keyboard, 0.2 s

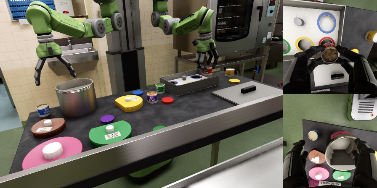R -388 219 764, 0 100 0, 84 0 55, 126, tips 18 -74 147, 18 74 147, -18 74 147, -18 -74 147. L 330 274 955, 14 99 7, 89 -16 42, 29, tips 19 22 146, 18 -23 146, -18 -24 146, -18 24 146. Base. Camera 376, -3 39 92, 100 7 0

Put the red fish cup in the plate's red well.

L> a1 f5 x15
